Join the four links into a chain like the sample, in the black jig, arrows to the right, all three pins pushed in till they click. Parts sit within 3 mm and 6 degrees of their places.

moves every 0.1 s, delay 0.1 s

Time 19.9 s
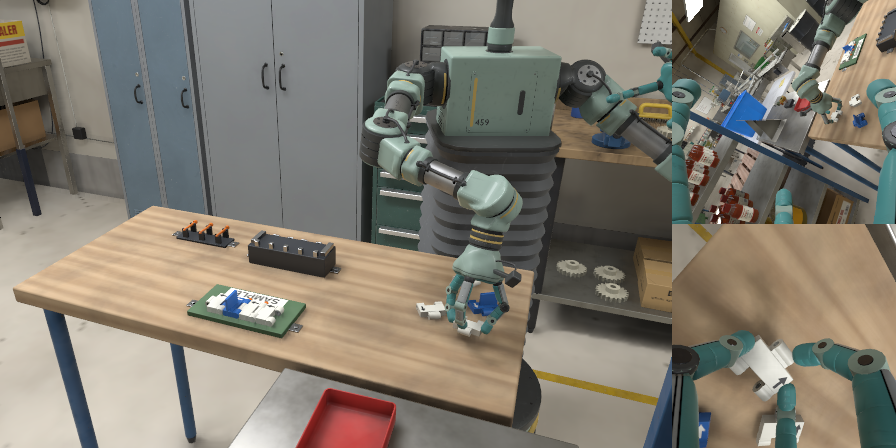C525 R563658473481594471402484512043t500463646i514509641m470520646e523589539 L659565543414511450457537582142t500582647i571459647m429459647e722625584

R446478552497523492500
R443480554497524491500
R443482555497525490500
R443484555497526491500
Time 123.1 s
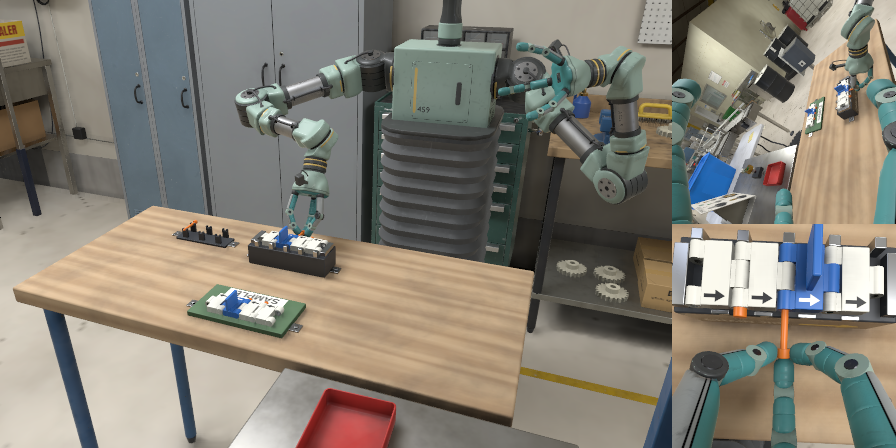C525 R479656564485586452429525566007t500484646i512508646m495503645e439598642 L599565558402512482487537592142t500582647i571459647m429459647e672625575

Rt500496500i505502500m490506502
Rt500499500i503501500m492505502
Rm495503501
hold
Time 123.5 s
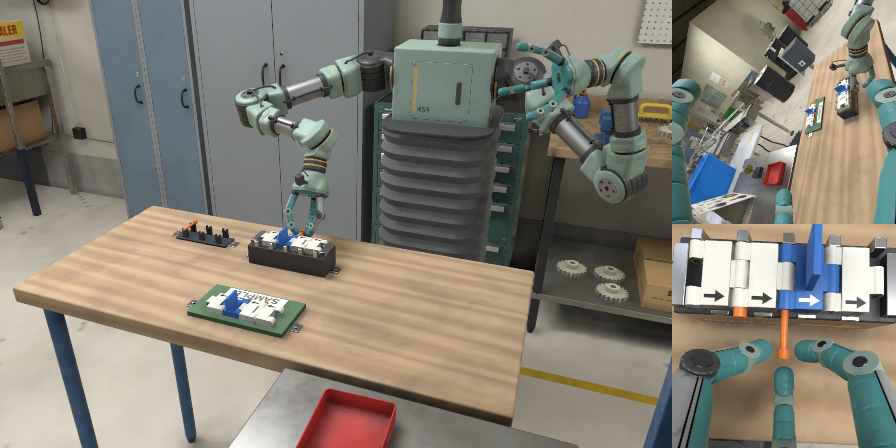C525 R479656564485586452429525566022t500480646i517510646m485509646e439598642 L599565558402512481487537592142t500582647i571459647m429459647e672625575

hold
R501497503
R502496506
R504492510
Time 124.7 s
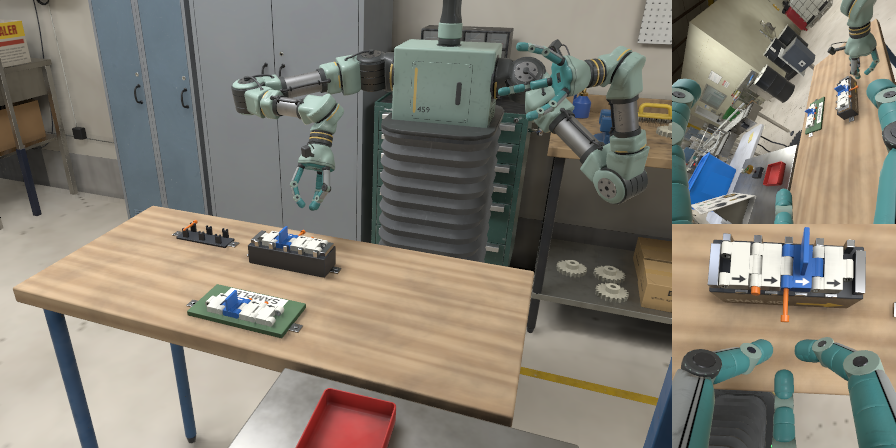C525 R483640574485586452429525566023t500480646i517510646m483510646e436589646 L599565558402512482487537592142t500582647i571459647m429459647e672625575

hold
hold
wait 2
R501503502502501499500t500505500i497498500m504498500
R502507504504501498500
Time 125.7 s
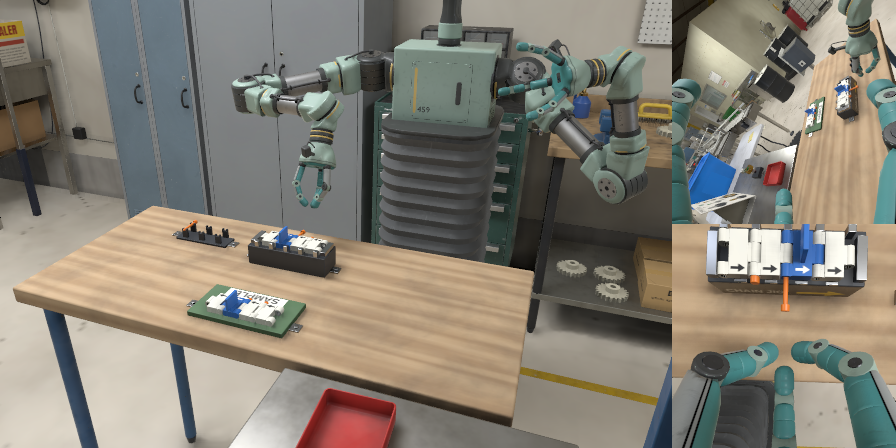C525 R484643576487590459432521570011t500487646i513507646m488507647e437590644 L599565558402512481487537592142t500582647i571459647m429459647e672625575

R502509505506502498500t500505500i496498500m504497500
Rt500505500i496498500m504497500
Rt500505500i496497500m504498500
Ri496497500m505497500
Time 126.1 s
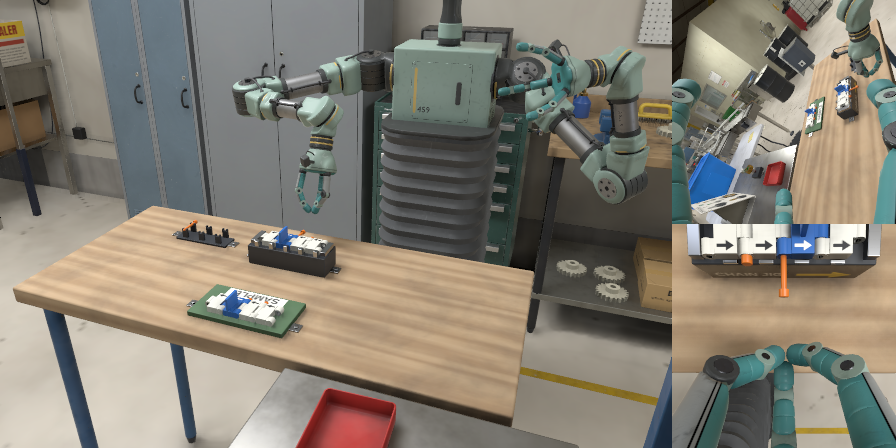C525 R484647577488593465434518573002t500493647i509506646m491505647e438590643 L599565558402512481487537592142t500582647i571459647m429459647e672625575

Ri496497500
Rt500504498i496497498m505497497
R499500498t500506497i494496496m507496496
R497503493m506496496
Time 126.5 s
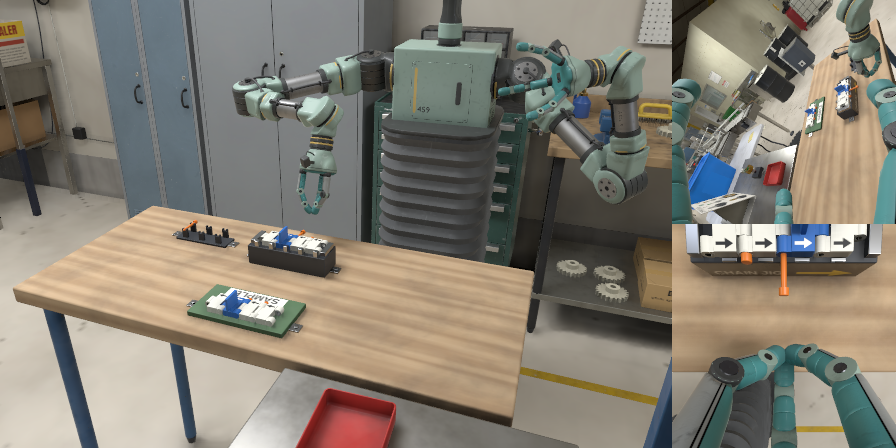C525 R485647578488593466434518573000t500493648i507504648m493504648e438591643 L599565558402512481487537592142t500582647i571459647m429459647e672625575

R495508488
R492512482
R492514480
R492514481
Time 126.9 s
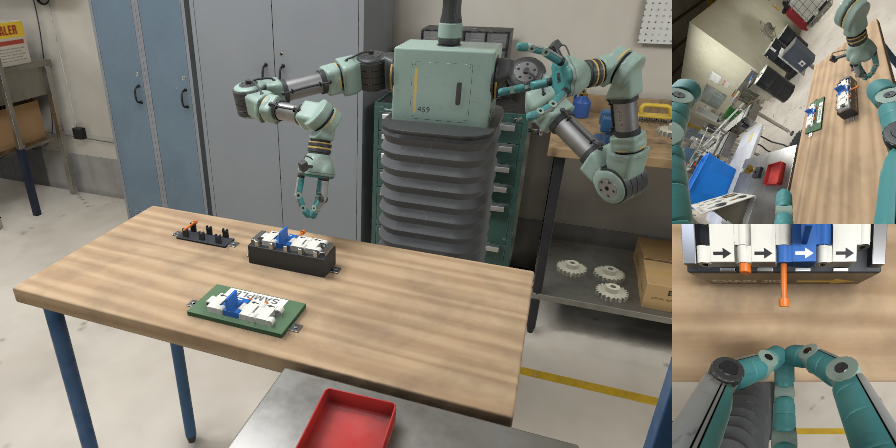C525 R483649574488593466434518573000t500494647i507504647m493504648e438592641 L599565558402512481487537592142t500582647i571459647m429459647e672625575

R494512485
R495508490
Ri495497497
R499501499t500505497
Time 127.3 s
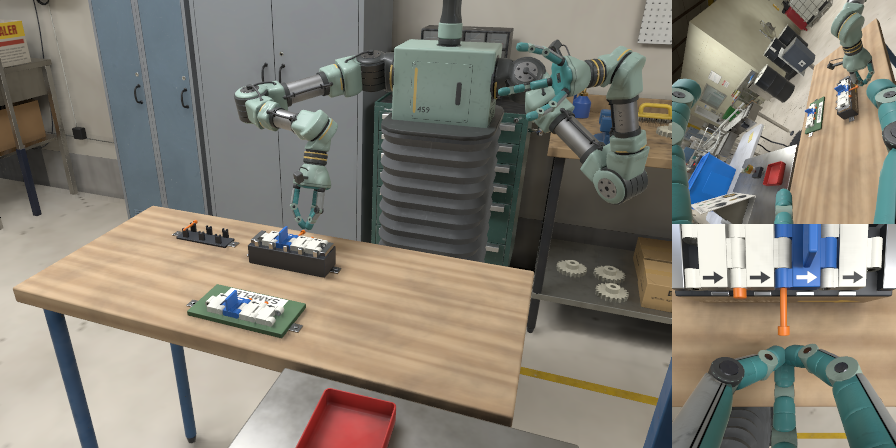C525 R481654568488593466434518573000t500494647i507504647m493504648e440595639 L599565558402512481487537592142t500582647i571459647m429459647e672625575

Rm506497496
hold
Rm505497497
hold
Rt500504498
R500499499
R499499497i495497497
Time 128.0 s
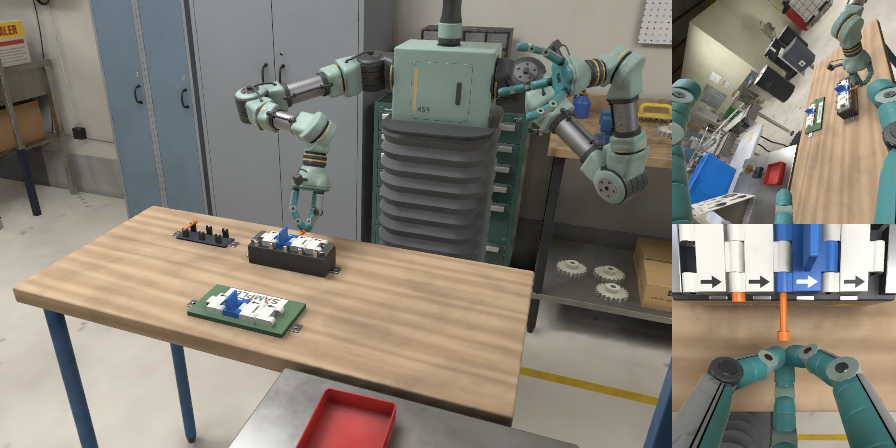C525 R481654567488593466434518573000t500494647i507505647m493505647e440595639 L599565558402512481487537592142t500582647i571459647m429459647e672625575

R498499495
R498498494m505497497
R497498494
R497498494
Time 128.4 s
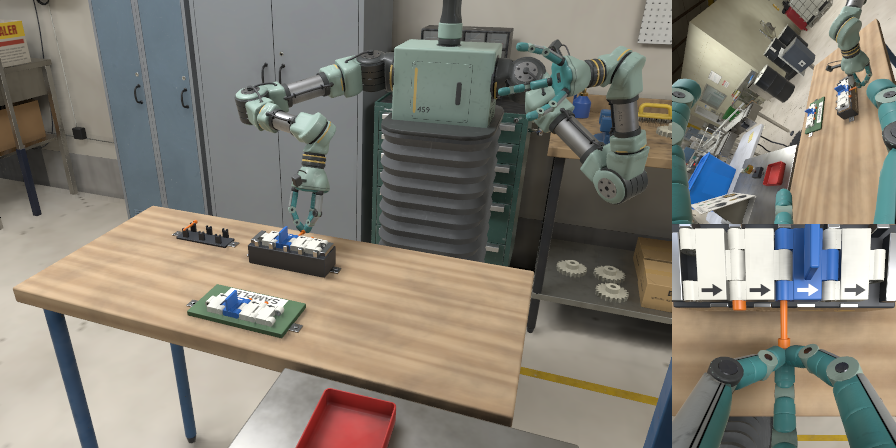C525 R480654565488593466434518573000t500494647i507505647m493505647e440595638 L599565558402512481487537592142t500582647i571459647m429459647e672625575

R497498494t500511493i487492491m514492490
R497498493t500521486i474484479m527484478
R496498492t500530477i465478464m536479463
R496499492i466478465m535479464
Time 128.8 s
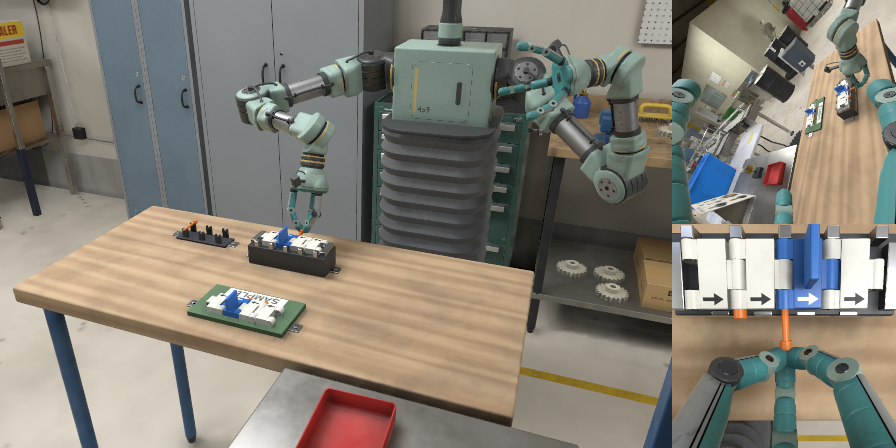C525 R480654564488593466434518573000t500496646i505505646m494505646e441595637 L599565558402512481487537592142t500582647i571459647m429459647e672625575

R497499492
R496498492m535478465
R495498491
R494498490i467478466
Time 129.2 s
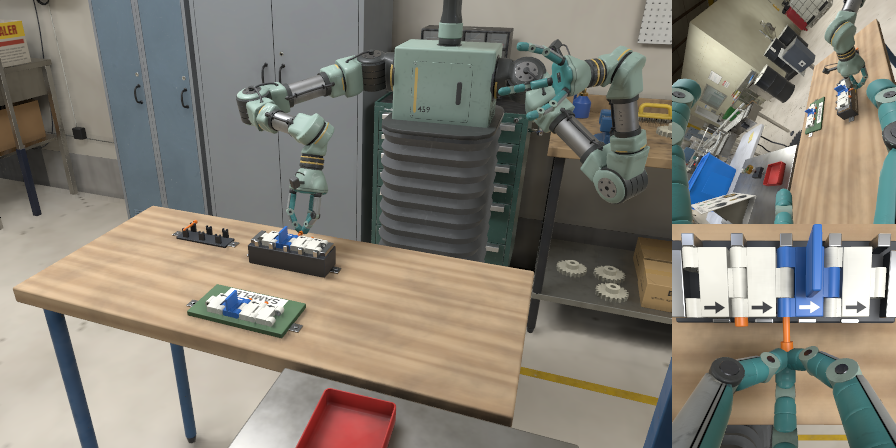C525 R480654562488594467434518573000t500497645i504506646m494505646e441595635 L599565558402511482487537592142t500582647i571459647m429459647e672625575

R494498488t500528479
R494499489
R494499490
R495498491
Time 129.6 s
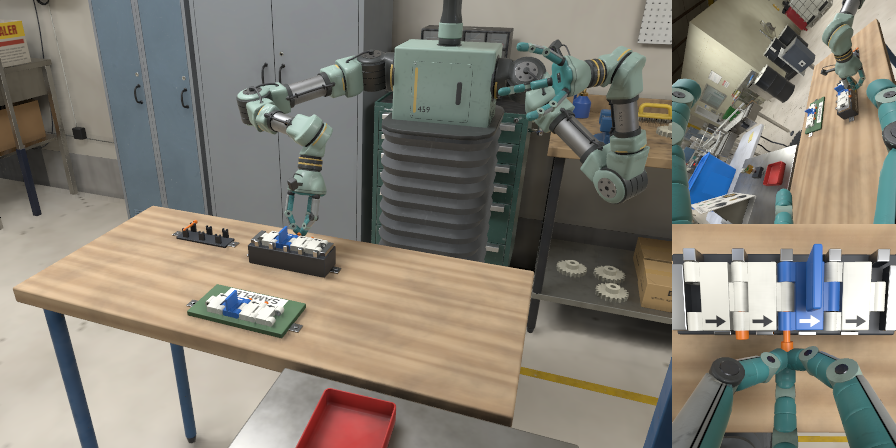C525 R479654559488594467434518573000t500497645i504506646m494505646e442595634 L599565558402512481487537592142t500582647i571459647m429459647e672625575

R495498491
R495498491
R495499492
hold
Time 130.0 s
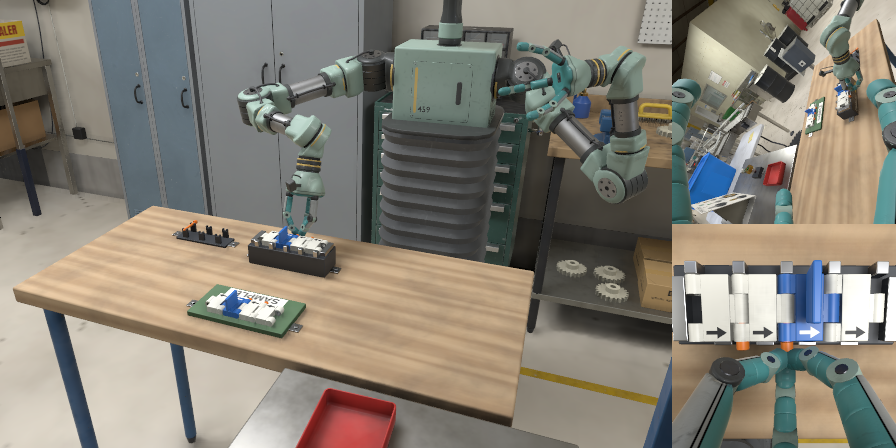C525 R478654557488594467434518573000t500497645i504506646m494505646e442595633 L599565558402511481487537592142t500582647i571459647m429459647e672625575

R496498495m536478464
hold
hold
R498498503
R500498510m535478465
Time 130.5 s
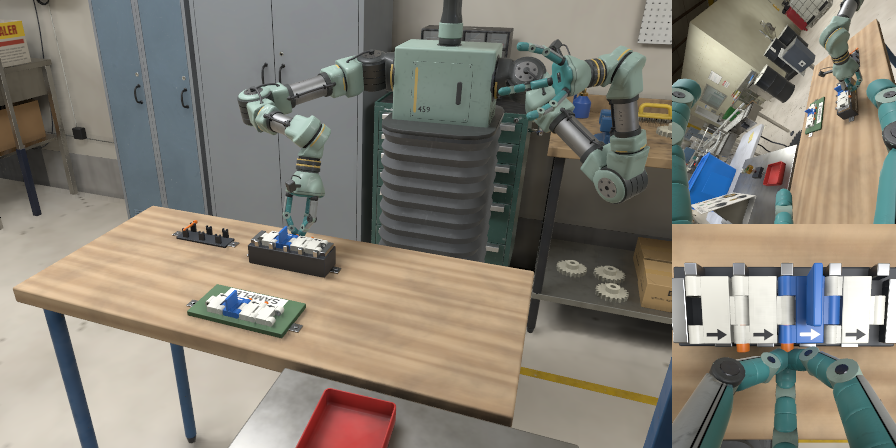C525 R478654557488594467434518573000t500497645i504506646m494505646e443595633 L599565558402511481487537592142t500582647i571459647m429459647e672625575

R499497514t500518487i476483478m526483477
R496495517t500499497i496495494m506495493
R485490521t500485501i511504501m490504500
R472486524500500501500t500485501i512506501m488506501
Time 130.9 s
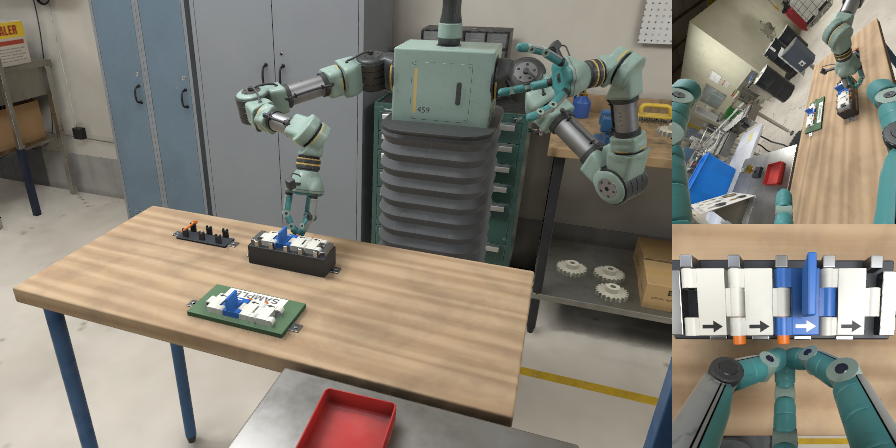C525 R477653561488593466434518573000t500493645i506504645m494504645e440594638 L599565557402512482487537592142t500582647i571459647m429459647e672625575

R455483529501501501500i511506502
R440483531502501502500
R430485533503501502500
R425489534503501503500
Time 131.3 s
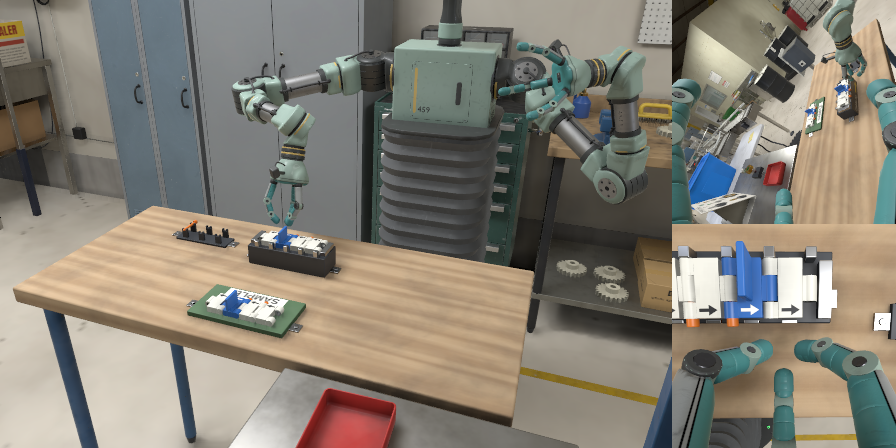C525 R461648569486593467434516574024t500480647i517510646m483510647e435589652 L599565558402512481487537592142t500582647i571459647m429459647e672625575

R423493535502501502500
R422497535
R422502535499500500500
R423507535498500499500
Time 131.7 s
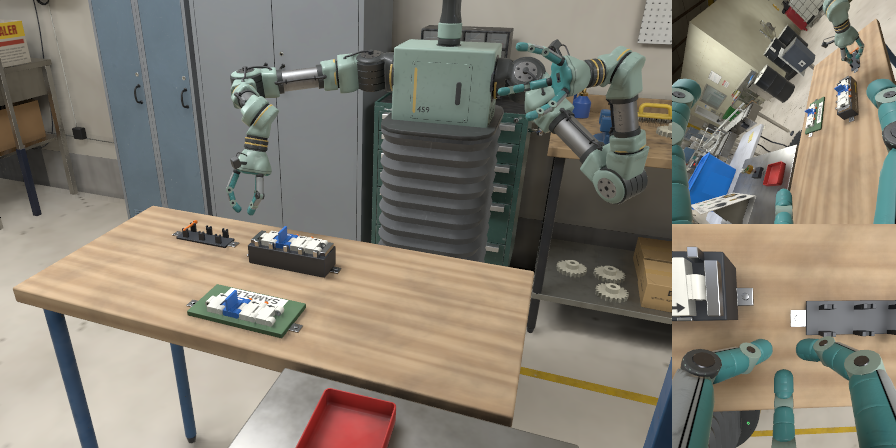C525 R439647578484594469434513574024t500480647i518510647m482510647e432586665 L599565558402512482487537592142t500582647i571459647m429459647e672625575

R428513533497499498500
R436516529497499498500
R450519522497499499500
R464519517
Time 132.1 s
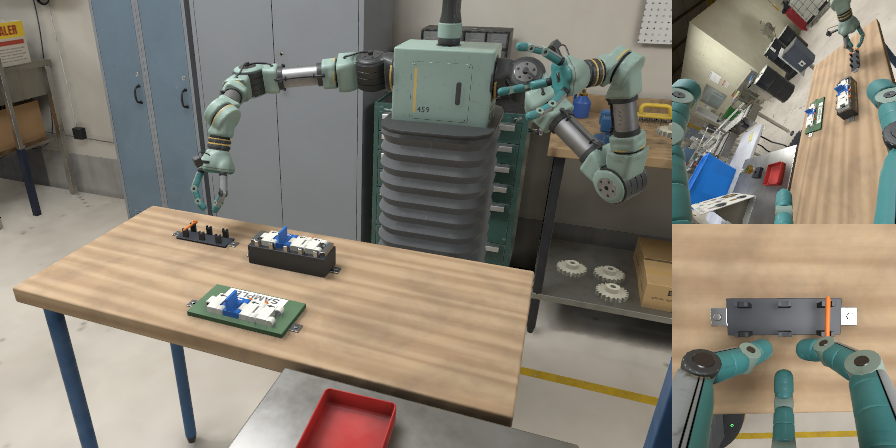C525 R414651587487593467434517573024t500480647i518510647m482510647e432585676 L598565558402512482487537592142t500582647i571459647m429459647e672625575

R480516510499500500500
R491511505
R498506502
hold
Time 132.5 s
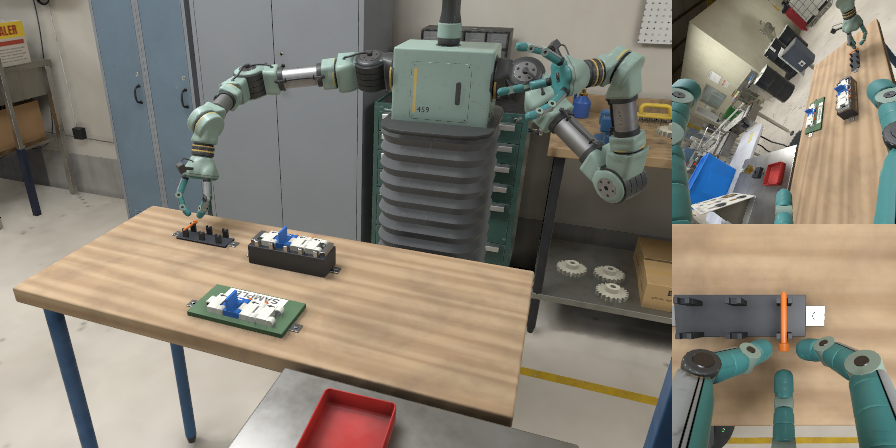C525 R404657591488593466434518573024t500480647i518510647m482510647e432587678 L598565558402512482487537592142t500582647i571459647m429459647e672625575

hold
R501499501
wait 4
R502498500
hold
hold
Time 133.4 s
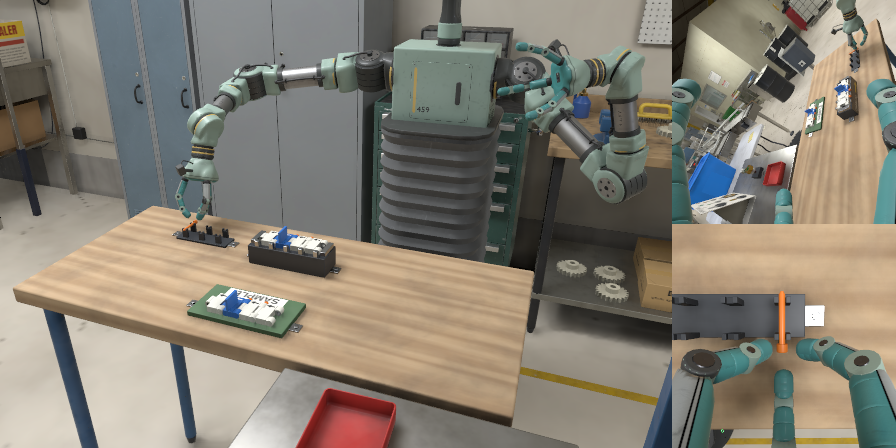C525 R404658591487593466434518573024t500480647i518510647m482510647e432587677 L598565558402512481487537592142t500582647i571459647m429459647e672625575

hold
R502503500
R502508500
R502511500
R501510500m501499500
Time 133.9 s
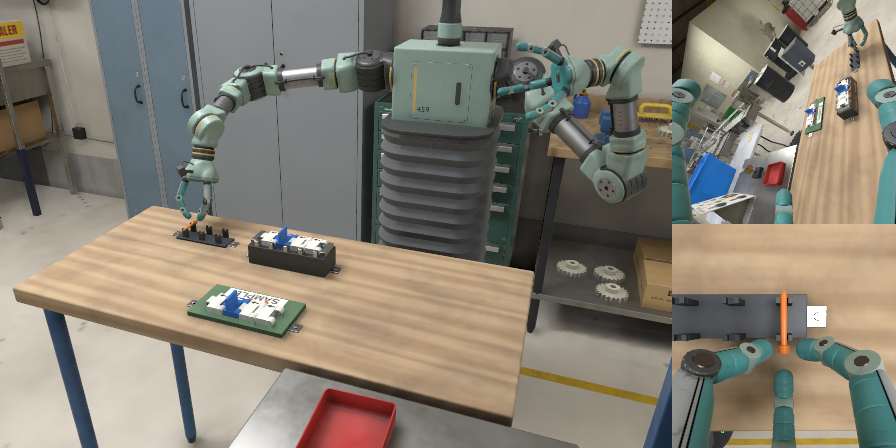C525 R404659591487593466434518573024t500480647i518510647m482510647e432588677 L598565558402512481487537592142t500582647i571459647m429459647e672625575

R501506500t500504498i495497498m506497497
R501503501t500503500i497498500m504498500
Rt500504500i496498500m504498500
R501498501t500503501i498499501m502499501
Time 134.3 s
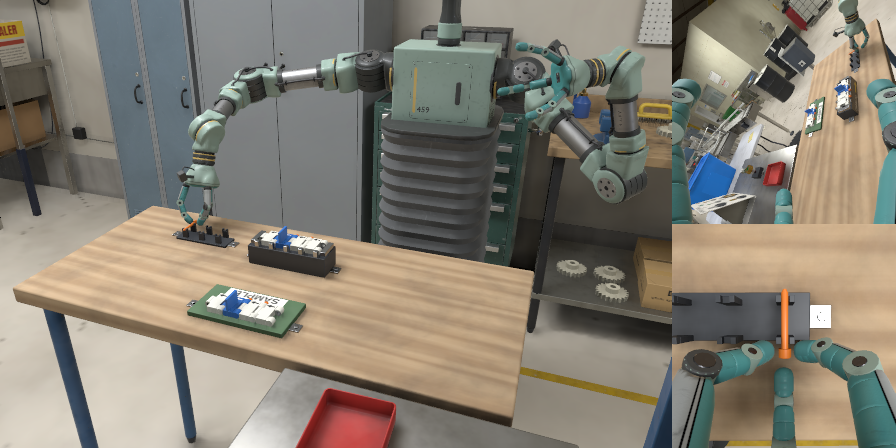C525 R405662590487593466434518573018t500482646i515509646m486508646e432589676 L598565558402512481487537592142t500582647i571459647m429459647e672625575

Rt500504500i497498500m504498500
Rt500504500i496498500m504498500
Rt500505500i496498500m504498500
R501497501t500499500i501500500m504497500
